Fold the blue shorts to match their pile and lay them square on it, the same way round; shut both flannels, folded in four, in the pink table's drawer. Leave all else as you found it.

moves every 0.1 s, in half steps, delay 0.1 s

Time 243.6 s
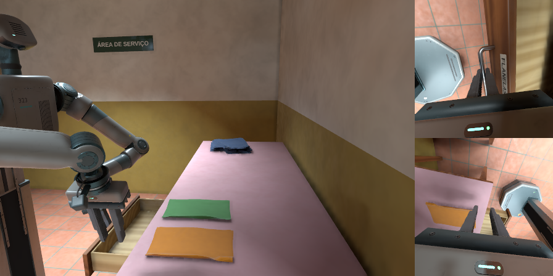C513 R437600400502595530400500507036e361514341 L387665507533594496594467490012e401587585

L466498504
L468498503501502508500
L468498503
L468498503
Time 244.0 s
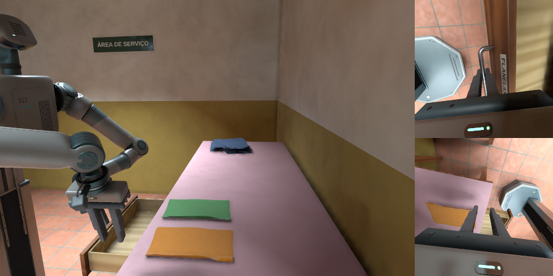C513 R436600400502595530400500507036e361514341 L385665508531595496594468489012e400587585

L466498504501500506500
L466498504501500506500
L466498504501500508500
L466498504
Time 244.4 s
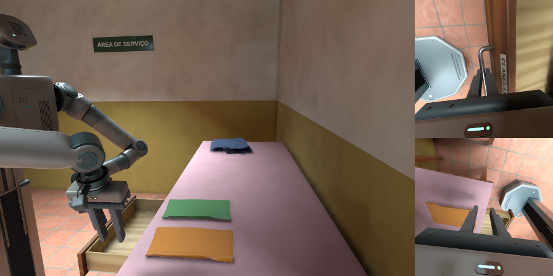C513 R436600400502595530400500507036e361514341 L382665508530595497595470489012e399588585

L466498504
L466498504501502506500
L466498504
L466498504501502508500
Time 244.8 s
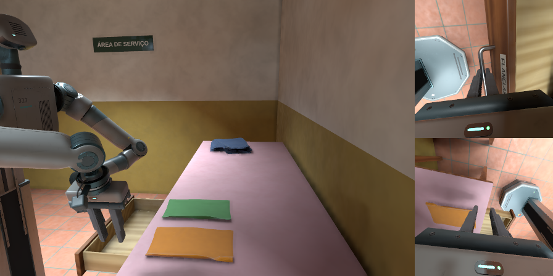C513 R436600400502595530400500507036e361514341 L379665508528596497595471489012e398589585

L466498504
L468498503
L468498503501500506500
L468498503
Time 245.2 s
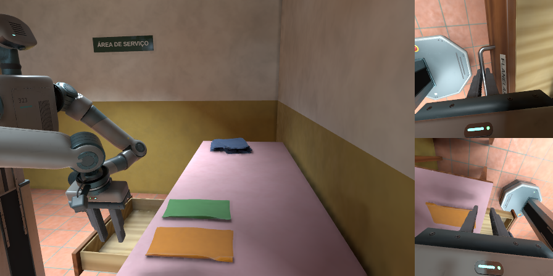C513 R436600400502595530400500507036e361514341 L377665508527596497596473489012e397590585

L466498504501500508500
L466498504
L466498504
L466498504501502506500
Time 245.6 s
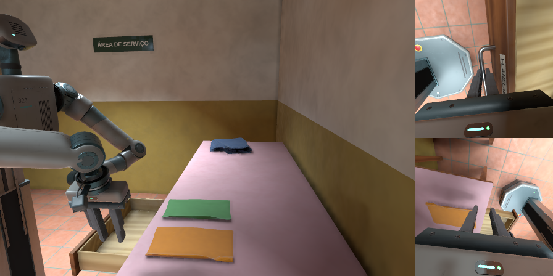C513 R436600400502595530400500507036e361514341 L374665509525597497596475489012e397591585

L466498504501502508500
L466498504
L468496503
L472496503499500506500
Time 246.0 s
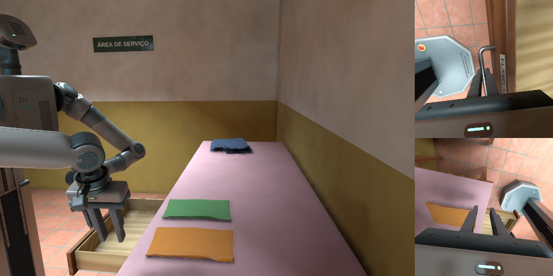C513 R436600400502595530400500507036e361514341 L371665509523597498597477489012e396592585

hold
hold
hold
L498498502500500500500
hold
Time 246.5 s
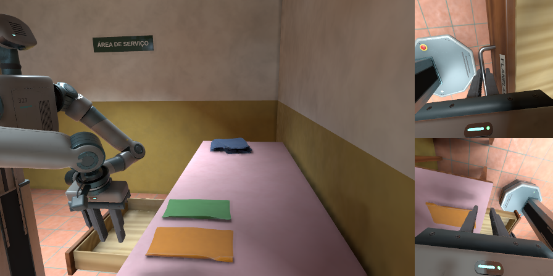C513 R436600400502595530400500507036e361514341 L370665509522597498597478489012e395592585

hold
hold
L500500502
hold
hold
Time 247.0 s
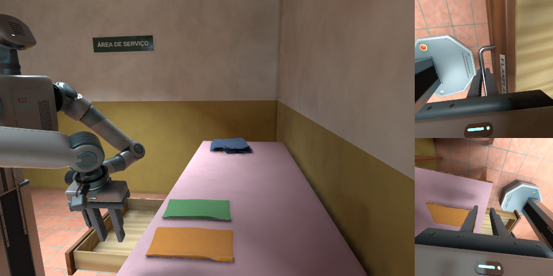C513 R436600400502595530400500507036e362514341 L370665509522597498597478489012e395592585

hold
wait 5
L498498502500500500518
hold
hold
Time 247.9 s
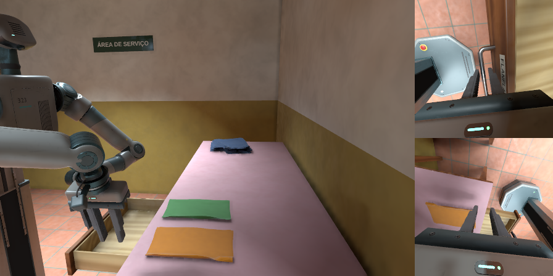C513 R436600400502595530400500507036e362515342 L370665509522597498597478489030e395592585

hold
L494494501
L482474502498500502500
L474450501498502504500
R500498504 L474420501501502506500e524484483
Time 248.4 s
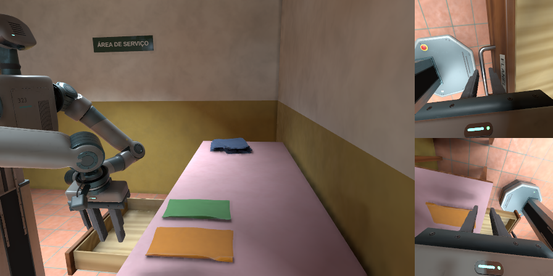C513 R436600400502595530400500507036e362515341 L370664509522598498597478489030e395592585

R505500506 L480400502501500508500e558454462
R513504509 L486388503501500512500e583426453
R519510510 L498386504502500516500e585416467
R525514511498500500500 L520392502498498518500e572412498
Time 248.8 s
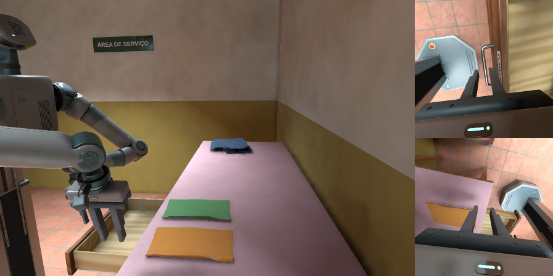C513 R437600400502595530400500507036e363515342 L366650509518598497598482489030e402586580

R527516511 L546404499496498519504
R527516511496500498500 L572422494494496517500
R527518509496500498504 L588436493492498515504
R525518509 L599448489491498513500
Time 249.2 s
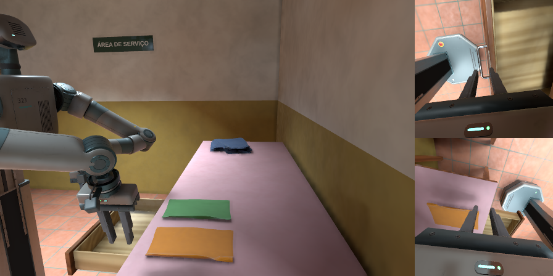C513 R442603402502596529400500507036e367516345 L372634509508600496599492490034e413572582

R525516509498500500504 L605456489491498513504
R527516511498500500500 L609464486491496511500
R530516515498500500504 L611470484491496509504e511436547
R532516521 L612474480488498505500e510444533
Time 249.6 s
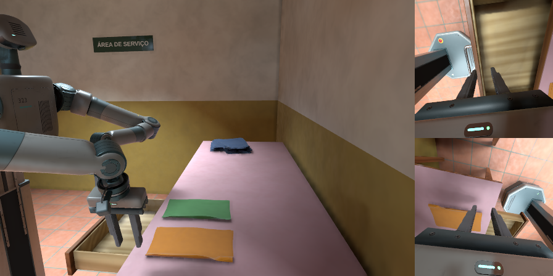C513 R446606403502596527400500507043e372517348 L389626507500600491600499492042e417558592

R535514524498498498500 L614478474488498503504
R535512530 L613480466488498501500
R538510534496498498500 L610482460490498499500
R536510536 L608482454490498499500
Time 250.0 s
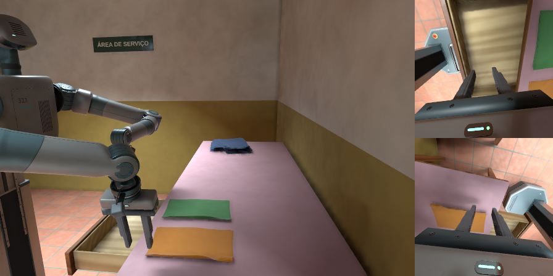C513 R452609406502596527400500506047e378519352 L408623503497599485600502493050e419550596

R537510540498498500503 L607484450490498499500
R537510540 L607486448488498499500
R537510542 L605488446488498499500
R539512542498500498500 L603488445490498499500
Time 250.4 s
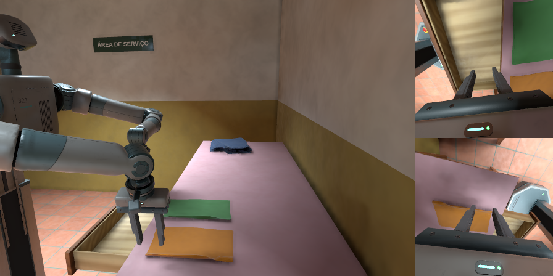C513 R459611413501597525400500505050e385520358 L426620494497598480600502494050e421548592

R539512544498498498500 L602490443490498499500e520490446
R539514542 L602490443490498499500
R539514540498498500500 L605492444490498499500
R539518540 L605494446490498497500
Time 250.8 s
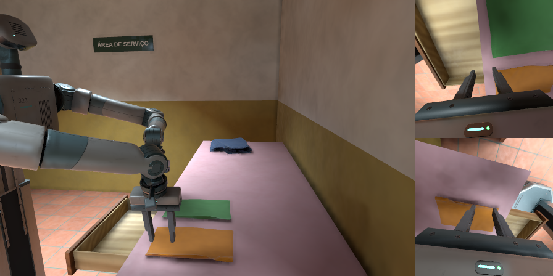C513 R465613419501597525400500505050e392522365 L443619485496597475600503494050e424546584

R540518538 L607496448490498497500
R542520534 L608502452492498499500
R545522529 L608510456
R545528527 L604522461
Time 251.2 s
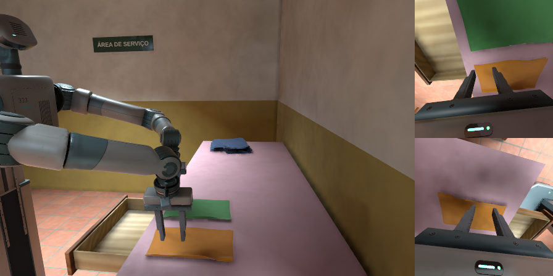C513 R472617425500597524400499504050e399525373 L461619476496595470600502495050e427546574

R543534528 L597536463
R535544526 L577550468
R525552525 L553560472
R512554519e519536546 L528558481
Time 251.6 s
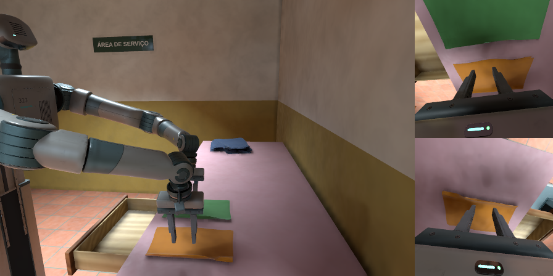C513 R480622429500597524400499504050e404530382 L478624470496595468600503495050e428548558

R503546514 L511548487
L500530496
R498512504
hold
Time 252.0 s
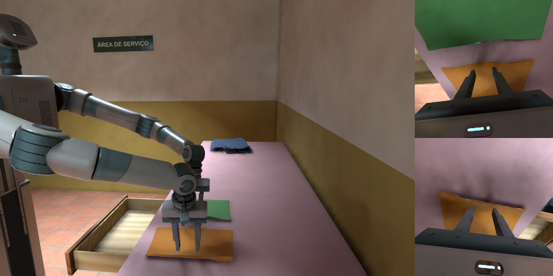C513 R482631432500597524400499504050e406534387 L482632467496595469600503495050e426551549

L498500502
hold
hold
hold
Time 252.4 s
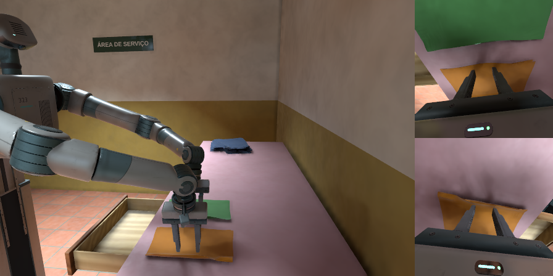C513 R482631432501597524400500504050e406535388 L482633467497595469600502496050e426552549

hold
L496496502
R496496500
L496496502
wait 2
R496500502 L498498502500500498500
R496504502 L500498502
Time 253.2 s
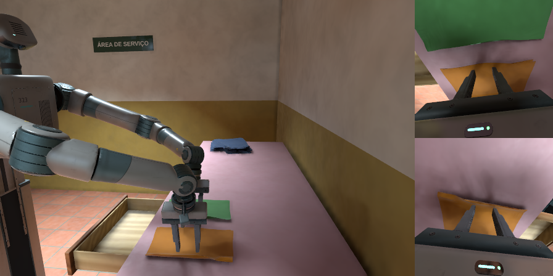C513 R482631432501597524400500504050e406535387 L482633467497595469600502496050e426552549

R496508502 L502500504
R498508502 L502502504500500498500
R498508502498498498500 L502502504500498496500
R498508502 L502502504
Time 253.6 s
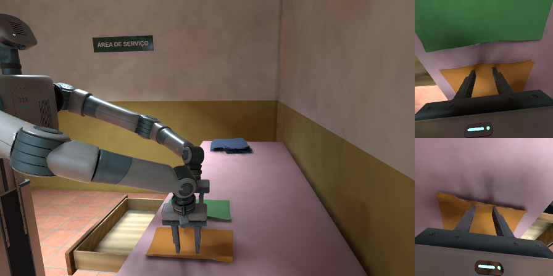C513 R482633432501597524400500504050e406536388 L482633467498595469600501496050e426552549

hold
R496502502500500500500 L500498502
R498498502500500500497
hold
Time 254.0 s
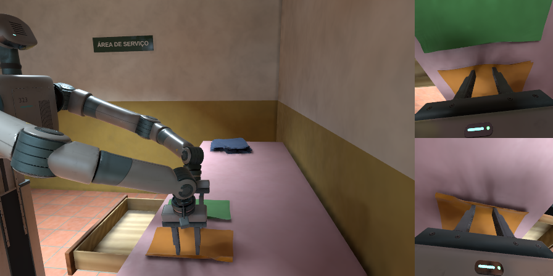C513 R482634432501597523400500503050e406536388 L483634467499595469600500496050e426552550

hold
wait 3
R496498502500500500503 L498500502
R496502502 L498502500
R496504504 L496504500
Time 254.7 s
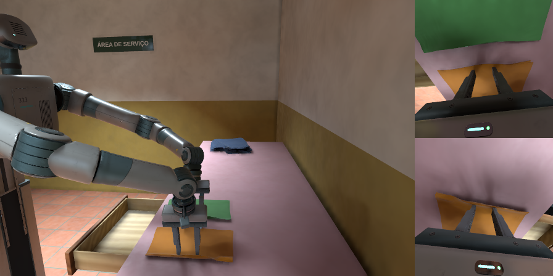C513 R482634432501597523400500503050e406536388 L483634467499595469600500496050e426552550

R498506504500500500497 L496504498
R498506504 L496506500
R498506502 L498506500
R498506502 L498506500
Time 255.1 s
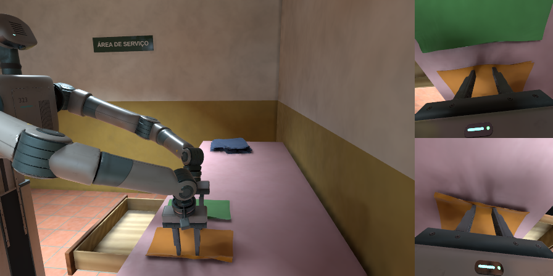C513 R482635432501597524400500503047e406537389 L483635467499595468600500496050e426552549

R498506502 L498504498
R496506504 L498506498
R496508504500500500503 L496504500
hold
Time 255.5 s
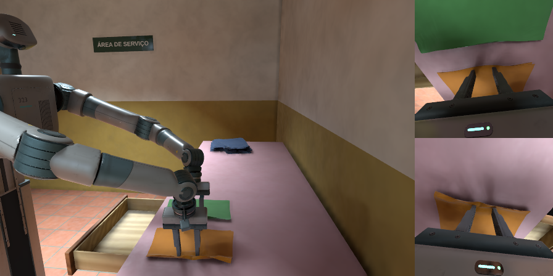C513 R482636433501597524400500503047e406538390 L483636466499595468600500496050e426553548

R498504500
R496504500500500500491 L496504500500500500492
R496504502500500500490
L498506500
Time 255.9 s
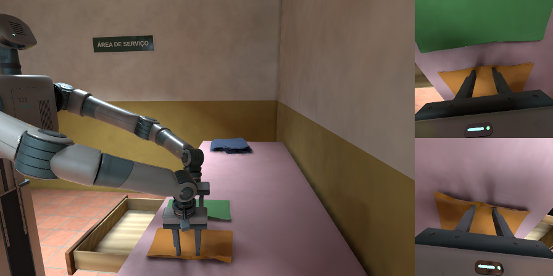C513 R482636433501597524400500503041e407538390 L483636466499595468600500496042e426553548

R498504500500500500503 L498504500
R498506500500500500496 L498504500500500500494
hold
hold
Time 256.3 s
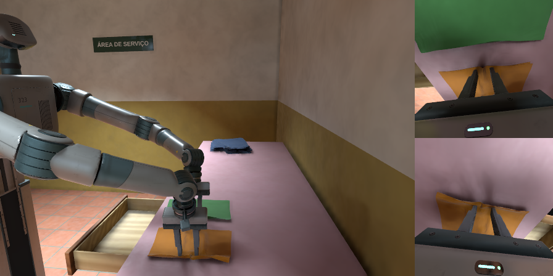C513 R482636433501597524400500503037e407538390 L483636466499595468600500496036e426553548

R496504500
R496504500500500500492 L496504502500500500494
hold
R496506500
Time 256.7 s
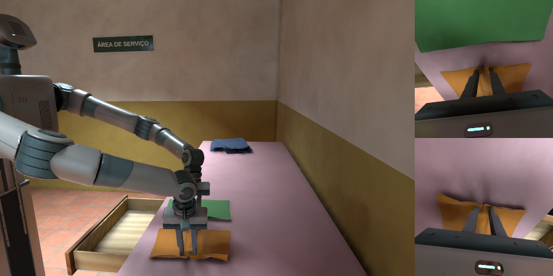C513 R482636433501597524400500503029e407538390 L483636466499595468600500496030e426553548

L496506500
R496504500498500500494 L496506500500500500493
L496504502
hold
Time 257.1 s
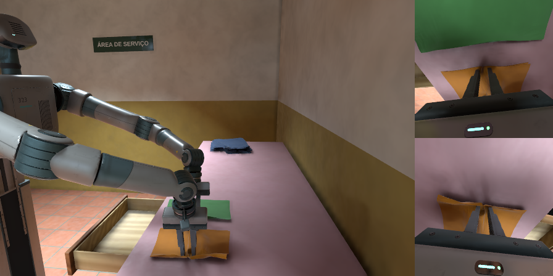C513 R482636433501597524400500503023e407538390 L483636466499595468600500496023e426553548

R498506500 L498506502
R496506500500500500493 L498506502500500500494
hold
L496504502
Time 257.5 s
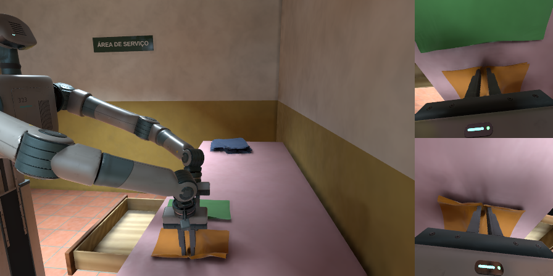C513 R482636433501597523400500503017e407538390 L483636466499595468600500496018e426553548

hold
R496506500500500500494 L496506502500500500493
hold
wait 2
R496506500500500500495 L496504502500500500496
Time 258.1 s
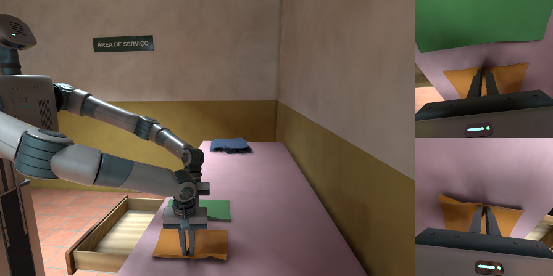C513 R482636433501597523400500503012e407538390 L483636466499595468600500496011e426553548

hold
L496506502
hold
hold
hold
hold
hold
hold
hold
hold
hold
hold
hold
hold
hold
L496504502
hold
L496506502
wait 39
R498492500 L496492502502500500500
R498476498 L496478502
